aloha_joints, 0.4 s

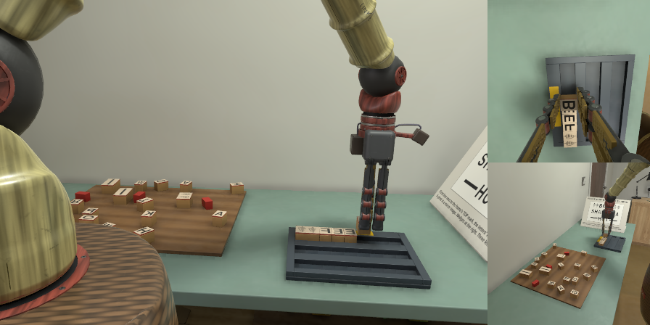R joints 58 34 27 75 0 45 -133, 377 -562 70, 0 1 -100, -97 26 1, 33. Torso joints 231. Base. Camera -392 -195 386, 96 -14 -25, -14 -99 0
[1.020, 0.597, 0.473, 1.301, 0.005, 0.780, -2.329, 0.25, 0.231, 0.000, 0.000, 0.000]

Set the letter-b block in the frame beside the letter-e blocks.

[1.019, 0.624, 0.486, 1.292, 0.006, 0.746, -2.329, 0.18, 0.231, 0.000, 0.000, 0.000]
